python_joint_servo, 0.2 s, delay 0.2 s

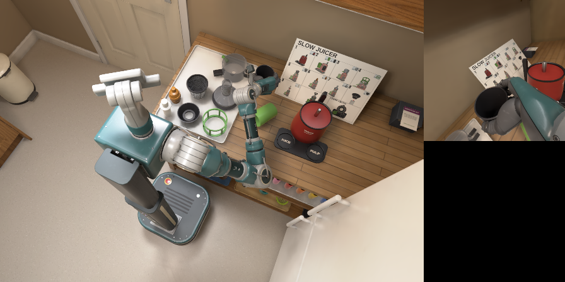R joints 19 42 -17 123 5 -78 115, 591 -242 1047, 73 36 -58, 44 -90 -1, 72, tips 15 5 124, 21 92 125, 4 92 125, -13 90 122, -27 86 110. Torso joints 738. Base. Camera -212 -374 2151, 35 17 -92, 43 -90 0
arm.servo_j([0.337, 0.732, -0.303, 2.152, 0.089, -1.363, 2.002])
arm.gripper.move(0.072)
arm.move_thumb(0.015, 0.005, 0.124)
arm.move_index(0.021, 0.092, 0.125)
arm.move_middle(0.004, 0.092, 0.125)
arm.move_ring(-0.013, 0.090, 0.122)
arm.move_little(-0.027, 0.086, 0.110)
torso.move(0.738)
base.move(0.000, 0.000, 0.000)

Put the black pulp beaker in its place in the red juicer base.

arm.servo_j([0.139, 0.889, -0.050, 2.207, 0.157, -1.375, 2.071])
arm.gripper.move(0.057)
arm.move_thumb(0.016, 0.036, 0.120)
arm.move_index(0.021, 0.075, 0.125)
arm.move_middle(0.004, 0.082, 0.124)
arm.move_ring(-0.012, 0.085, 0.122)
arm.move_little(-0.027, 0.089, 0.109)
